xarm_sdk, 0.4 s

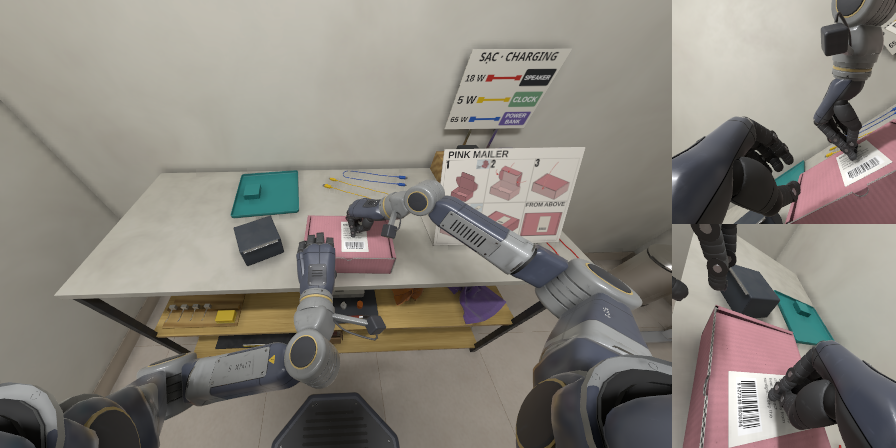R 545 -75 96, 10 14 -98, 54 82 17, 0, tips 13 52 118, 24 46 124, 3 51 126, -12 50 121, -27 53 109. L 429 6 158, 76 -3 -65, -65 1 -76, 20, tips 16 -29 124, 21 -64 126, 4 -64 125, -13 -64 121, -28 -67 109. Base. Camera 114 -4 590, 69 -3 -73, -4 -100 0
right.set_servo_cartesian([545.2, -75.3, 96.3, 170.0, 0.1, 146.8])
right.set_gripper_position(0)
right.move_thumb(13.4, 52.4, 117.7)
right.move_index(23.8, 45.6, 124.1)
right.move_middle(2.5, 50.8, 125.7)
right.move_ring(-12.1, 50.3, 121.2)
right.move_little(-27.5, 52.9, 109.0)
left.set_servo_cartesian([429.3, 6.0, 157.8, -130.8, -0.7, -91.3])
left.set_gripper_position(176)
left.move_thumb(15.6, -29.3, 124.4)
left.move_index(21.2, -64.4, 125.7)
left.move_middle(3.5, -64.0, 125.4)
left.move_ring(-12.7, -64.4, 121.3)
left.move_little(-27.6, -66.6, 109.3)
base.move(0.0, 0.0, 0.0)

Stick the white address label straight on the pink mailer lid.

right.set_servo_cartesian([511.0, -73.5, 99.8, 170.0, 0.1, 146.8])
right.move_thumb(11.5, 41.7, 122.2)
right.move_index(23.6, 50.3, 125.1)
right.move_middle(3.2, 49.6, 125.6)
right.move_ring(-12.1, 50.4, 121.3)
right.move_little(-27.7, 53.1, 109.0)
left.set_servo_cartesian([428.7, 5.8, 158.0, -130.7, -0.8, -91.3])
left.set_gripper_position(178)
left.move_thumb(15.4, -28.5, 124.4)
left.move_middle(3.6, -64.0, 125.4)
left.move_ring(-12.7, -64.2, 121.1)
left.move_little(-27.6, -66.1, 109.2)
